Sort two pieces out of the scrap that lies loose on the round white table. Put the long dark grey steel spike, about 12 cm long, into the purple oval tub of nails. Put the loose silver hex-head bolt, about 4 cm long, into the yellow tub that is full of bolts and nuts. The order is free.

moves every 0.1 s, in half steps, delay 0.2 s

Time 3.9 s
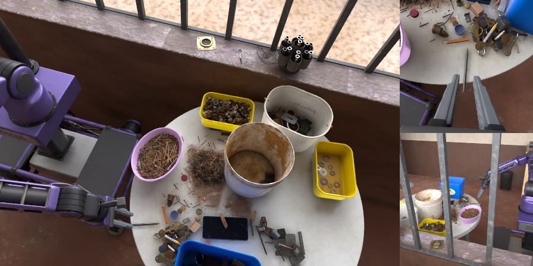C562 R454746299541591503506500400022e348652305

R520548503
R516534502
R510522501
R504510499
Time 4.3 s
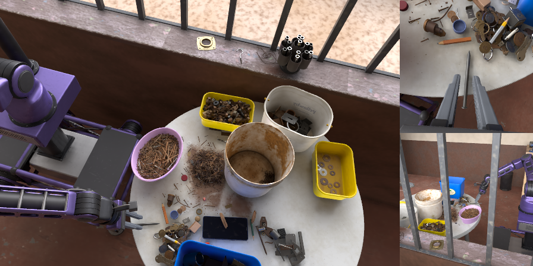C562 R459759300541591503506500400022e355660301

hold
R500500500
hold
R500500500500500500478
hold
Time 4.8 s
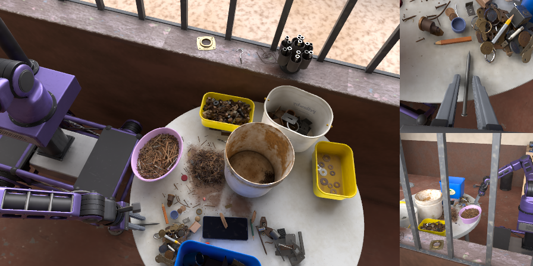C562 R460762300541591503506500400022e357661301

hold
hold
R500496500500498500500
R498474501
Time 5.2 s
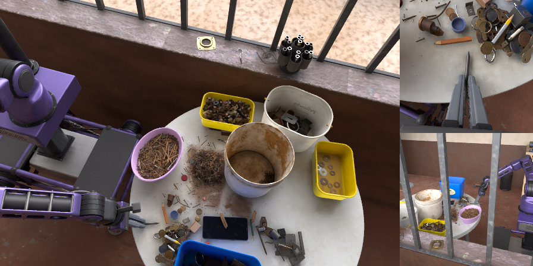C562 R460762300541591503506500400006e357661301

R494446500500496500500
R492424508499492502500
R492412521499492502500e475456516
R499420543499492502500
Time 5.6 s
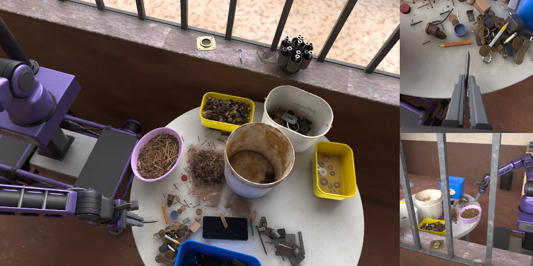C562 R459754300541591504509500400006e355658302

R505438566502492501500
R513464584500490500500
R516486595499490502500
R519500600501492502500e544476507
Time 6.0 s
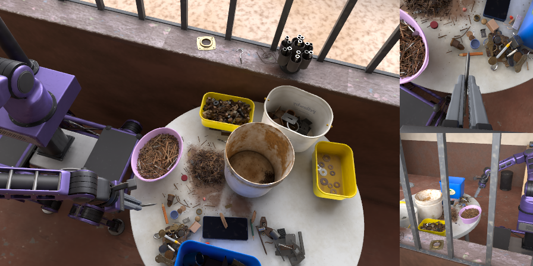C562 R460738311540591506515500401006e352648305

R519504598502492501500e548482507
R519504598500492500500e554480508
R519506600500492500500
R517506598500492500500
